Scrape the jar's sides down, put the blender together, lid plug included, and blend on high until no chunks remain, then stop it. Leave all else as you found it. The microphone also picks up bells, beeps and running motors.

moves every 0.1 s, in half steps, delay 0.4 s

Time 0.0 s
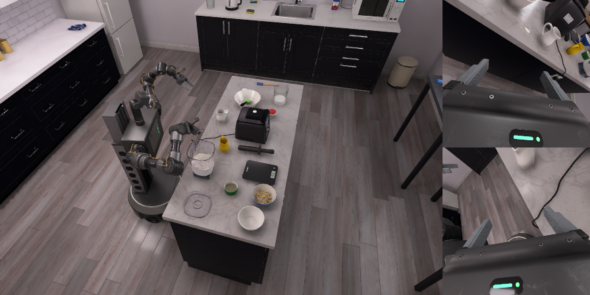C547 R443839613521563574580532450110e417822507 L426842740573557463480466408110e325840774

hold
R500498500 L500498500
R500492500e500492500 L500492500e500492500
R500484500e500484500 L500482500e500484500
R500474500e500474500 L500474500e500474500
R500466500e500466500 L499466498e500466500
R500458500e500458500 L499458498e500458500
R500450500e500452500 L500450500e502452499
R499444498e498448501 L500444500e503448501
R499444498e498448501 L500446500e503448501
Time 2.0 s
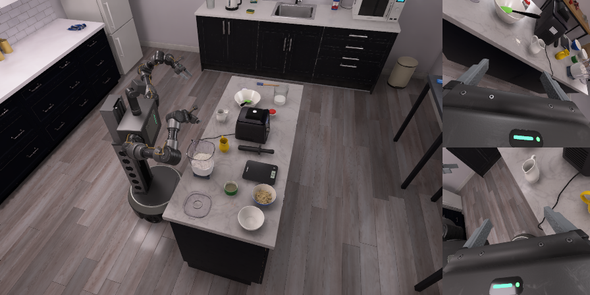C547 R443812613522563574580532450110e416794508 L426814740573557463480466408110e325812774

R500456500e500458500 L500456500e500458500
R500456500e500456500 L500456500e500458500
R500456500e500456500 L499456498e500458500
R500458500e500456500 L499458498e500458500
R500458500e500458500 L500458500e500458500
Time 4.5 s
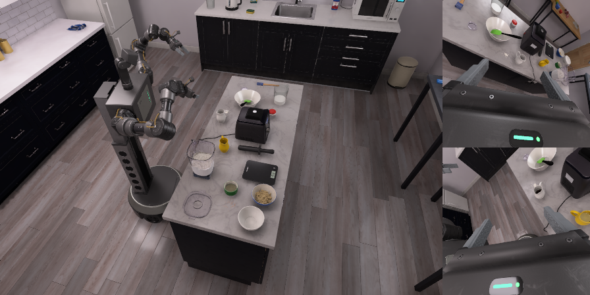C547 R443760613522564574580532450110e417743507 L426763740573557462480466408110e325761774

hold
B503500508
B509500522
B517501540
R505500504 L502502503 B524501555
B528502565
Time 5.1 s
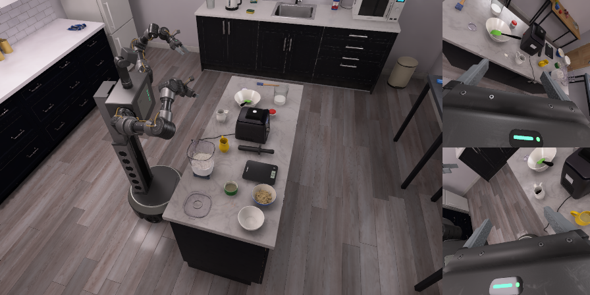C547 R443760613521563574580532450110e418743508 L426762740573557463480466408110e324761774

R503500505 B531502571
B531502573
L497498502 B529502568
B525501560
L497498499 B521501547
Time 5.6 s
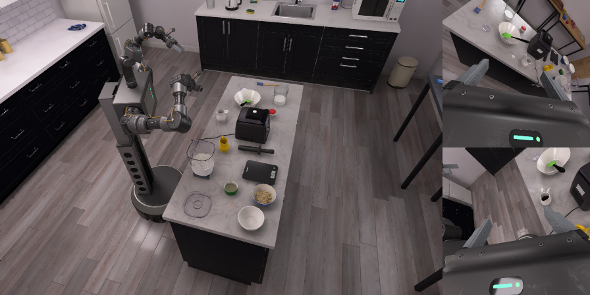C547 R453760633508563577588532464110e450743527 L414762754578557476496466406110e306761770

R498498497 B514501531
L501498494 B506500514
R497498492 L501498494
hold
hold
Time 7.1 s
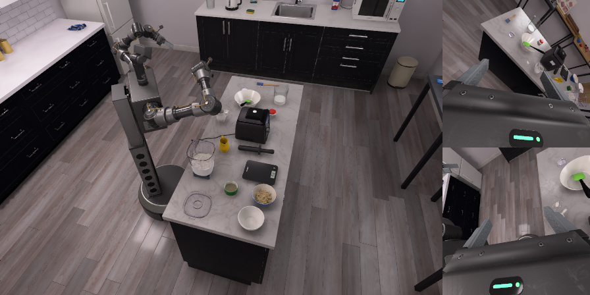C547 R461760660491563577594532485110e478743552 L397762770582557494517466408110e291761762

R575594521482498471500
R575592521482498471500
R576594523482498471500
R578592522482498471500
R578592522482498471500
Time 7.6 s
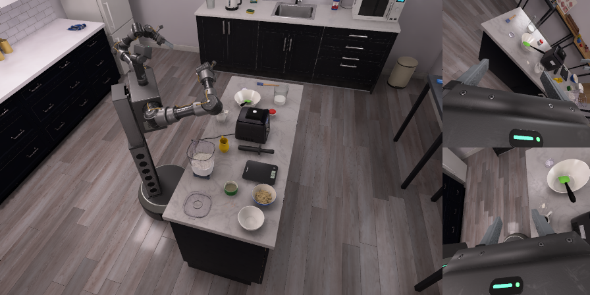C547 R475776664502572569598513484050e480747560 L397762770582557494517466408110e291761762

R578590522482498471500
R578590522482498471500
R578592522482500471500
R576588523483500473500
R578590522482498471500
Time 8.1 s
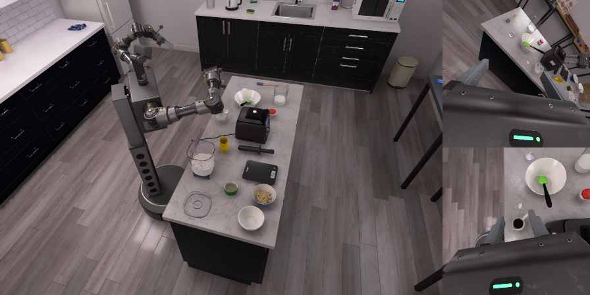C547 R492797669516579559599490486050e482752568 L397762770582557494517466408110e291761762

R579588524484498470500
R578588522484498470500
R572584521485498472500
R558566518488498477500
R541546512492500484500
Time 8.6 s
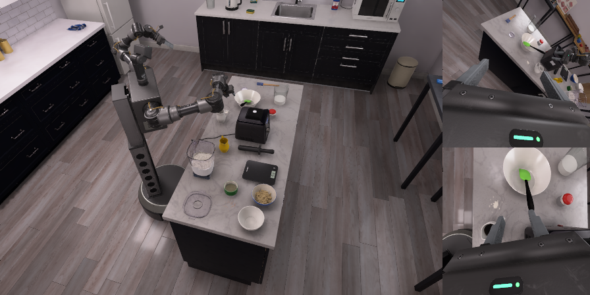C547 R510819675534582547594467491050e482760582 L397762770582557494517466408110e291761762

R523520507496500490500
hold
R502498499
hold
hold
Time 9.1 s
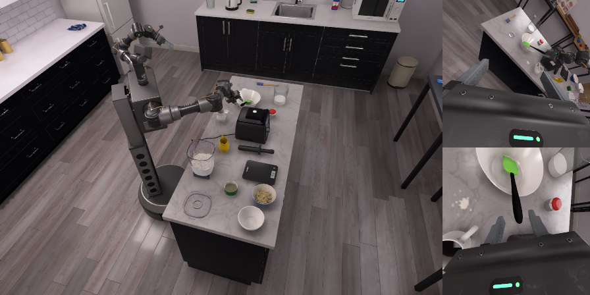C547 R526837679549579538585448498050e481769594 L397762770582557494517466408110e291761762

R509512506
R517524513500502500500
R523538518
R528542522
R530546521
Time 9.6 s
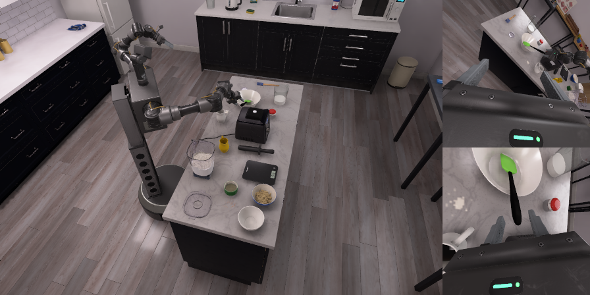C547 R527838679550578537584446498050e480771595 L397762770582557494517466408110e291761762

R527542521
R520534516
R514522510
R508510505
hold
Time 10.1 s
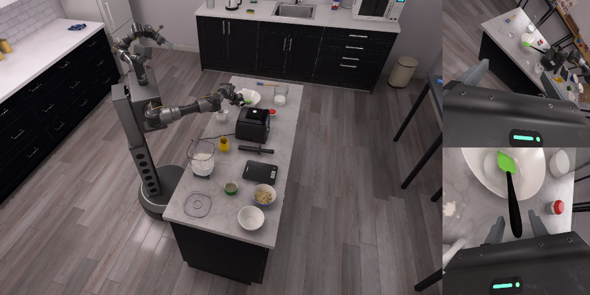C547 R534848684550578537585447498050e477778604 L397762770582557494517466408110e291761762

R500500500
R499500498500500500460
R500500500500500500460
R500500500500500500460
R500500500500500500460
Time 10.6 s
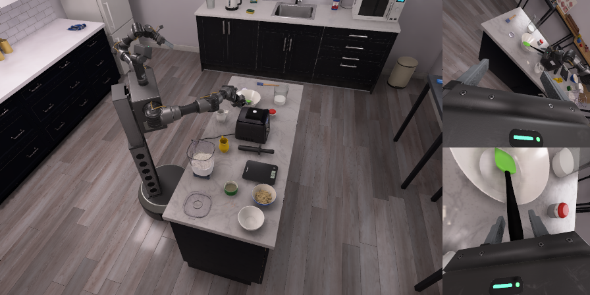C547 R536852686551578537584446498050e475781607 L397762770582557494517466408110e291761762

R499500498500500500471
hold
hold
hold
hold
hold
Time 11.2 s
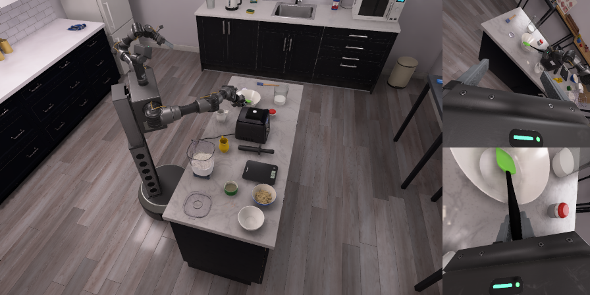C547 R536852686550578537584446498016e476781607 L397762770582557494517466408110e291761762

R490498504500508500500
R479496508500516500500
R466494517500528500500
R461496517500534500500
R462500519500532500500
R472502513499524498500
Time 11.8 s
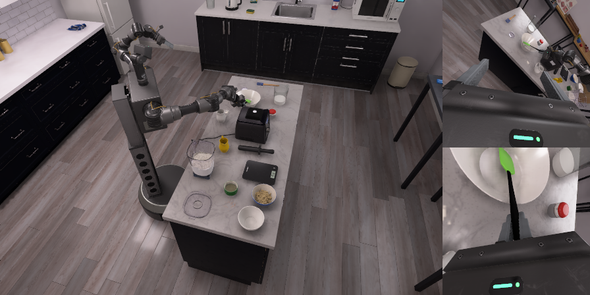C547 R535852687551578535584447495012e475780608 L397762770582557494517466408110e291761762

R485502507500514500500
R496500500500506500500
hold
hold
hold
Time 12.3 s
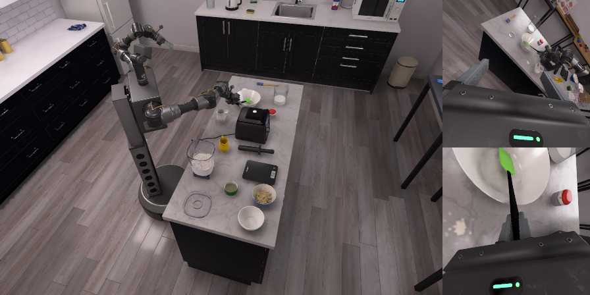C547 R527852690559578522581446476012e469781618 L397762770582557494517466408110e291761762

R500500500500500500540
R500500500500500500540
R500500500500500500540
R501500497500500500537
hold
hold
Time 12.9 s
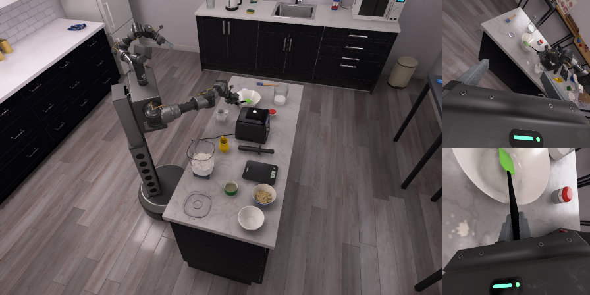C547 R527852691559578522581446475012e469781618 L397762770582557494517466408110e291761762

hold
hold
hold
hold
R500498500501496497500
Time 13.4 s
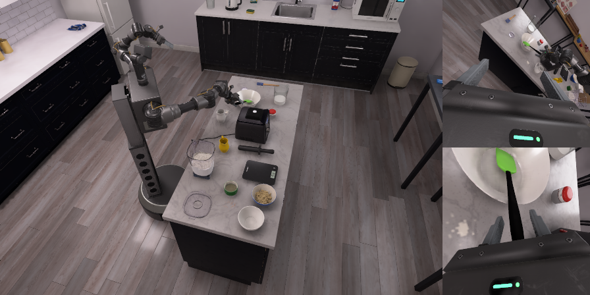C547 R527852690559578522581446475055e469781618 L397762770582557494517466408110e291761762

R500498500500490496500
R499496498499484491500
R499494498501476487500
R498494497502470485500
R497494495503466482500
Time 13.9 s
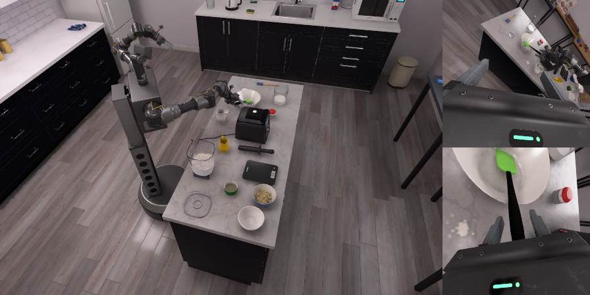C547 R527852690559577523580445477055e470781617 L397762770582557494517466408110e291761762

R495492496502466480500
R498492497502464480500
R496492498500464481500
R495494496501464483500
R493492497503464482500
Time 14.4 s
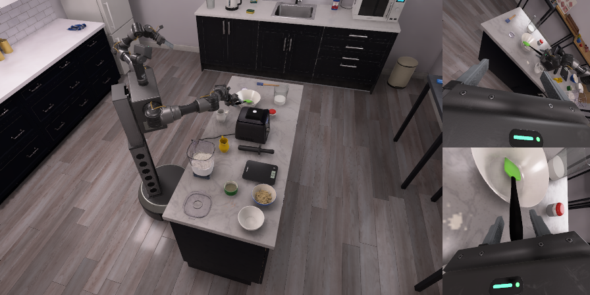C547 R527850690562569538575434496055e477779604 L397762770582557494517466408110e291761762

R495492496502464480500
R492492495502464480500
R492492495502464480500
R493492497503464482500
R493492497502464480500
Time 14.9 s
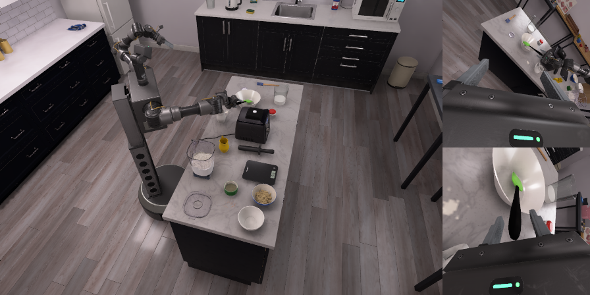C547 R525848689558560555564424515055e480777595 L397762770582557494517466408110e291761762

R492492495502464480500
R492492495502464480500
R492494495502470485500e503498482
R495496496501478487500e502498492
R496498498500486493500
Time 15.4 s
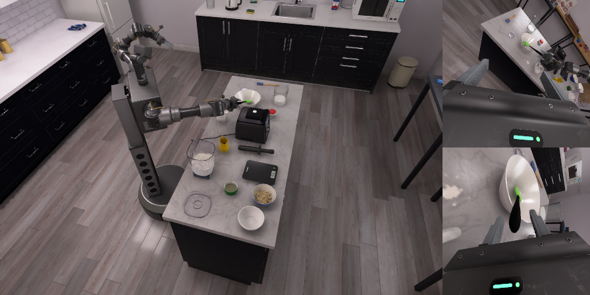C547 R524847688548550572543415530055e482776586 L397762770582557494517466408110e291761762

hold
hold
hold
R502504506
R507508515500498500500
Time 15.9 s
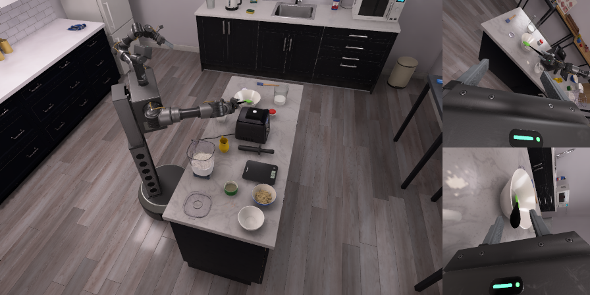C547 R522846687538545581527411537055e483775583 L397762770582557494517466408110e291761763

R510516527
R514520534501498502500
R512520530501498502500
R510514520
R505506508
hold
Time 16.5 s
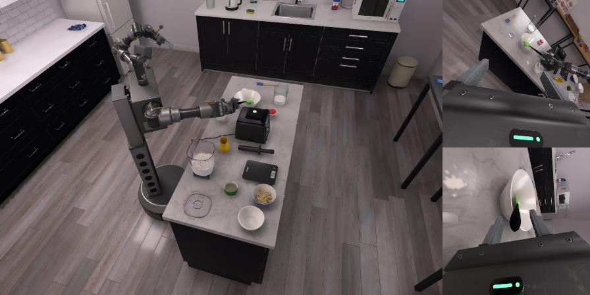C547 R524848691537545581526411537055e482779587 L397762770582557494517466408110e291761763

R500500500
R500498500500500500460
R500500500500500500460
R500500500500500500460
hold
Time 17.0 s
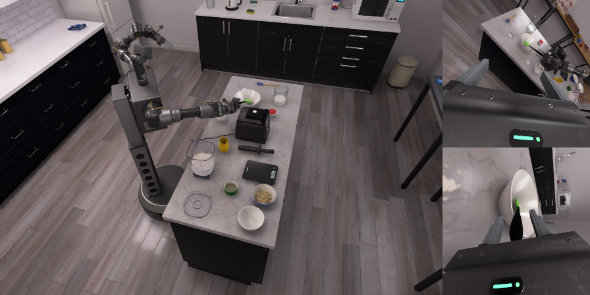C547 R525850695536545582527411537055e481782590 L397762770582557494517466408110e291761763

R500498500500500500461
hold
hold
hold
hold
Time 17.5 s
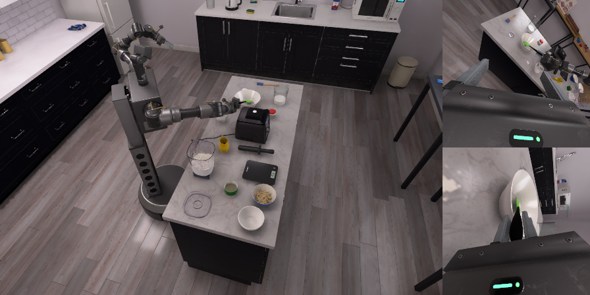C547 R525850695536545582527411537019e481782590 L397762770582557494517466408110e291761763

hold
R498490497
R496474493
R495450489
R494428487
R490408488
R487398487498500501500
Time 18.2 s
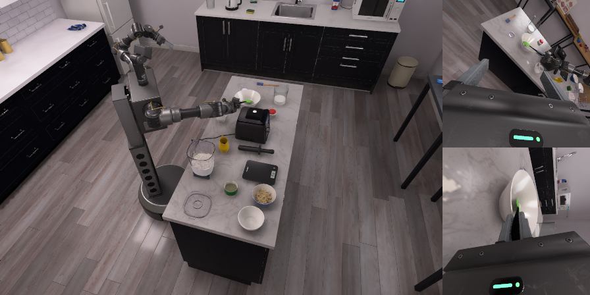C547 R525850695536545582527411537012e481781590 L397762770582557494517466408110e291761763

R470402479493504507500
R453412466486508511500
R433422455480512517500
R426428447477514519500e470380479
R420434444475514520500e463382486
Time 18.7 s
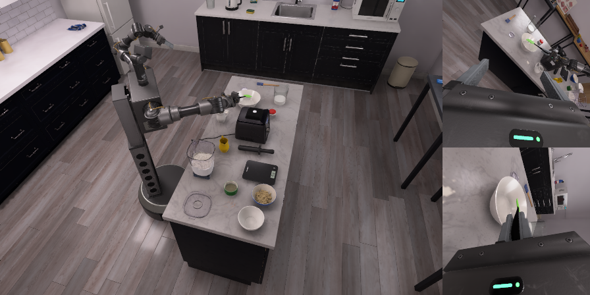C547 R523829692536546581527411538012e482762582 L397762770582557494517466408110e291761763

R422436443475512520500e455386488
R425436441475514520500
R430432438475514520500
R437432434475514520500
R446432430475514520500
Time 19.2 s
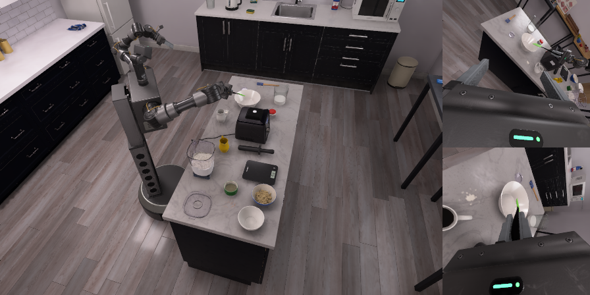C547 R508813681536562570542422547012e477739578 L397762770582557494517466408110e291761762

R457434425475514520500
R464432421475514520500
R474432414475514520500
R484432411475514520500e449448464
R493430407476514522500e451454467
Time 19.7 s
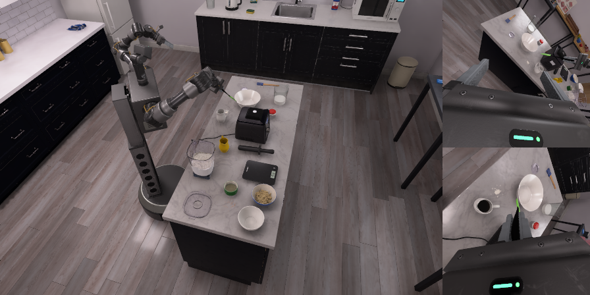C547 R491795664531581550561443556012e462713571 L397762770582557494517466408110e291761762

R502428402476516522500
R506430401475514520500
R509430402475514520500e461472491
R509430402475514520500e465474505
R507434406475514520500
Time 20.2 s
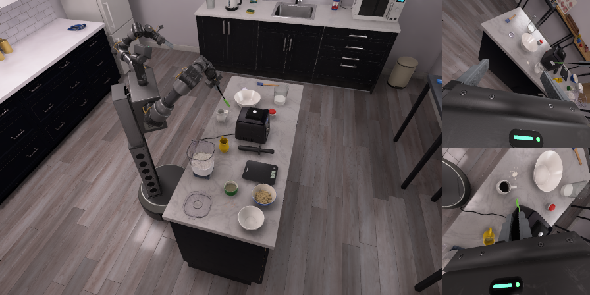C547 R486780645522593531574463557012e452703563 L397762770582557494517466408110e291761762

R505446426482510516500
R503462448486508511500
R503480475
hold
hold
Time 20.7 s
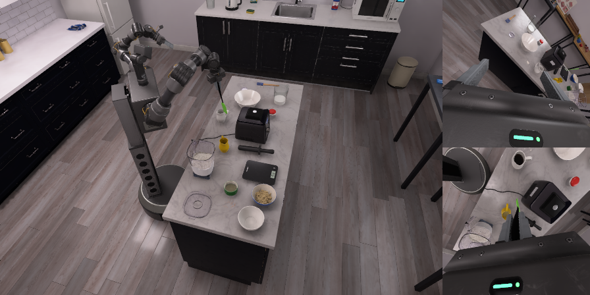C547 R488763621508599510584488552012e443695561 L397762770582557494517466408110e291761762

R501502497
hold
hold
B500500497
B500500487
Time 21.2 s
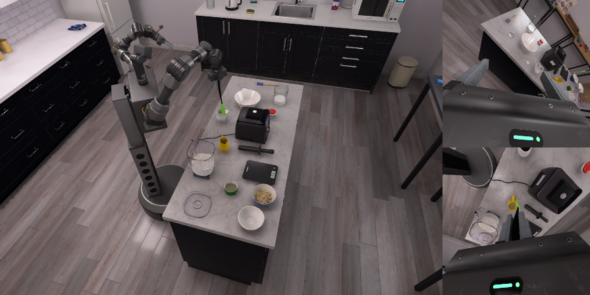C547 R488758614503600504586495550012e439692565 L397762770582557494517466408110e291761762

B500500472
R502500496 L503500498 B500500456
B500500444
L504498495 B500500433
R500500496 L502498496 B500500427
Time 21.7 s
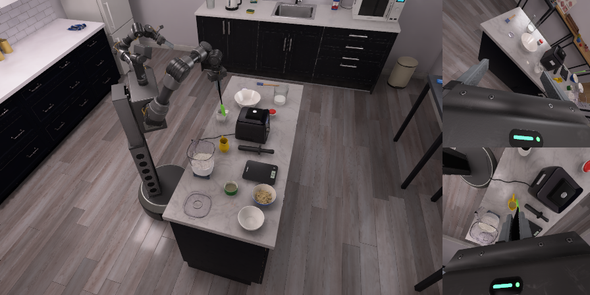C547 R488758611504600503588495548012e437693562 L400762769582557492515466407110e295761765

B500500422
L502500499 B500500423
B500500425
B500500430
L498500501 B500500439
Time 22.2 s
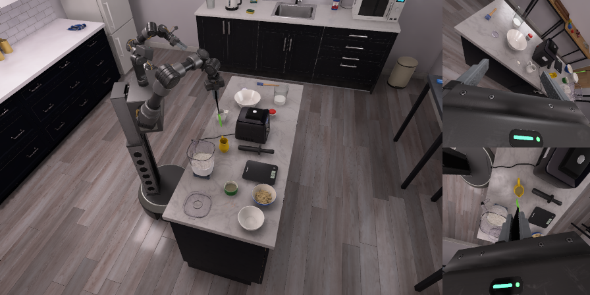C547 R482758581504600503596495528012e420693544 L431762755578557474494466406110e330761775

B500500451
R499498503 L497500502 B500500465
L495500503 B500500479
hold
R502500503 L498500504
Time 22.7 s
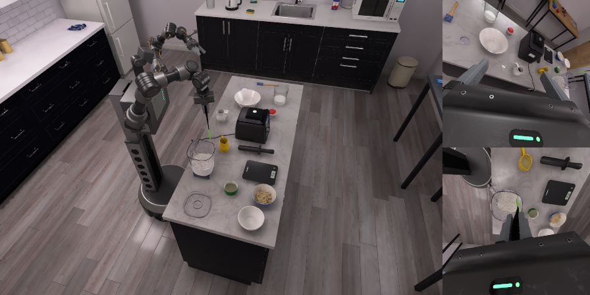C547 R468758551505600502600495503012e399693530 L461762732569557456471466411110e366760776

hold
hold
R499500498
hold
hold
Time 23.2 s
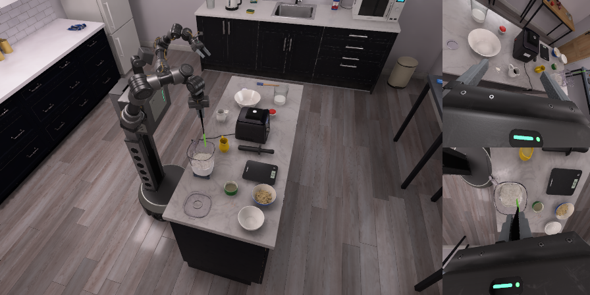C547 R464758546505600501600495498012e396693529 L466762727567557452467466412110e371761775

hold
R494504494506500498500
R489510486513500499500
R481524477521500496500
R476538473523498492500e475546386
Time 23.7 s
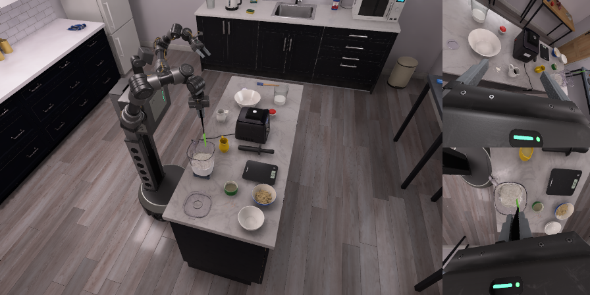C547 R464758546505600501600495498012e396693529 L466762727567557452467466412110e371761775

R477558482516498485500e476562376
R478574495507498477500
R481582507501500471500
R482580513499500472500
R484562512501500478500
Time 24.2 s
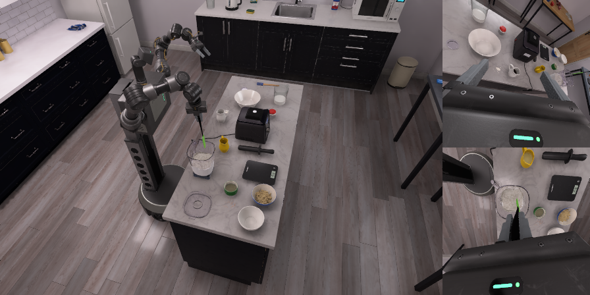C547 R460765542510598515599490498012e392701508 L466762727567557452467466412110e371761775

R493544507500500486500
R522530501500500493500
R547526496
R541536498
R516548499e521516496
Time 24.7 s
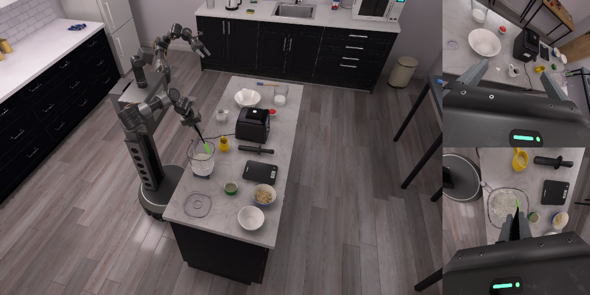C547 R456781544529595515596471498012e388711493 L466762727567557452467466412110e371761775

R499548498
R496538498
R498532497
R501530497
R502532499
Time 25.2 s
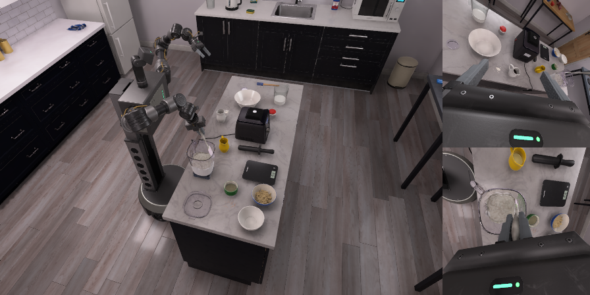C547 R462792544529595515596471498012e394715493 L466763727567557452467466412110e371761775

R500534500
R497548499
R492554498
R471524499501508497500
R454476503502514499500e461478494
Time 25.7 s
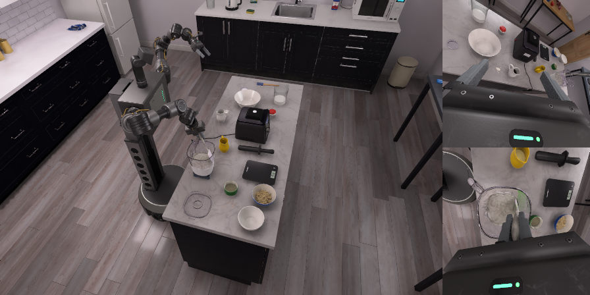C547 R461799543529594515596471498012e397719491 L466762727567557452467466412110e371761775

R461426498499520498500e448448511
R481400493496520500500e452440525
R503398486498522501500e462448526
R518418484501520502500
R539458480
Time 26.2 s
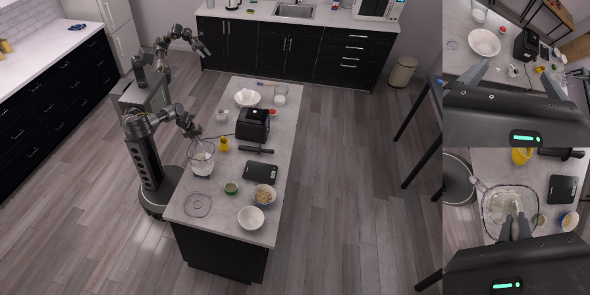C547 R455802543532594514595469492012e395721488 L467762727567557452467466412110e371761775

R554498480
R538534485
R514548496
R500548500
R498540501
